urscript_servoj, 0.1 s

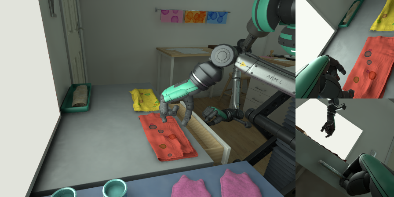R joints -6 45 -63 84 -117 -76 150, 303 -195 656, 87 17 -47, 46 9 88, 0, tips 15 41 123, 17 51 125, 6 45 63, -10 42 56, -22 41 51. L joints 44 21 -44 97 33 -73 12, 544 19 828, -1 1 -100, -83 55 1, 26, tips 15 -18 125, 15 -75 125, 7 -44 74, -10 -40 66, -21 -39 59. Torso joints 237. Base. Camera 731 447 1089, -22 -89 -39, -97 23 2
servoj([-0.1133, 0.7855, -1.0994, 1.4607, -2.0390, -1.3341, 2.6094]) # right
rq_move(255) # right
set_thumb([0.015, 0.041, 0.123]) # right
set_index([0.017, 0.051, 0.125]) # right
set_middle([0.006, 0.045, 0.063]) # right
set_ring([-0.010, 0.042, 0.056]) # right
set_little([-0.022, 0.041, 0.051]) # right
servoj([0.7653, 0.3604, -0.7626, 1.6890, 0.5678, -1.2721, 0.2166]) # left
rq_move(185) # left
set_thumb([0.015, -0.018, 0.125]) # left
set_index([0.015, -0.075, 0.125]) # left
set_middle([0.007, -0.044, 0.074]) # left
set_ring([-0.010, -0.040, 0.066]) # left
set_little([-0.021, -0.039, 0.059]) # left
set_torso([0.237])
set_base([0.000, 0.000, 0.0000])

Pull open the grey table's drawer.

servoj([-0.1488, 0.7951, -1.1132, 1.4764, -2.0538, -1.3692, 2.5954]) # right
set_thumb([0.019, 0.071, 0.107]) # right
set_index([0.024, 0.019, 0.105]) # right
set_ring([-0.011, 0.042, 0.056]) # right
set_little([-0.021, 0.041, 0.051]) # right
servoj([0.7626, 0.3637, -0.7618, 1.6966, 0.5670, -1.2735, 0.2187]) # left
rq_move(184) # left
set_thumb([0.014, -0.019, 0.125]) # left
set_index([0.015, -0.076, 0.126]) # left
set_middle([0.006, -0.044, 0.075]) # left
set_ring([-0.010, -0.040, 0.065]) # left
set_base([0.000, 0.000, 0.0001])
